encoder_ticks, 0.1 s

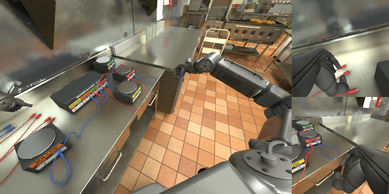R joints 49 77 -42 103 77 -51 54, 560 -359 211, 20 50 -84, 94 -34 3, 8, tips 15 25 91, 15 55 91, 5 36 62, -8 33 56, -18 32 50. L joints 97 56 -109 77 57 -55 105, 666 423 148, 36 -22 -91, -49 -87 1, 10, tips 14 -24 90, 14 -56 92, 5 -37 63, -8 -34 56, -18 -32 50. Torso joints 788. Base. Head -20 45. Camera 130 -28 560, 66 -24 -71, -34 -94 0
2601,2927,1575,3224,2924,1472,2666,8,15,25,91,15,55,91,5,36,62,-8,33,56,-18,32,50,3149,2690,812,2926,2694,1428,3247,10,14,-24,90,14,-56,92,5,-37,63,-8,-34,56,-18,-32,50,788,0,0,2048,1821,2559

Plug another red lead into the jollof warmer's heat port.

2601,2926,1575,3224,2925,1471,2665,8,15,25,91,14,55,91,5,37,62,-8,34,55,-17,32,50,3049,2610,799,2690,2724,1561,3235,10,14,-24,90,14,-55,92,5,-36,62,-8,-34,56,-18,-32,50,787,0,0,2048,1823,2559
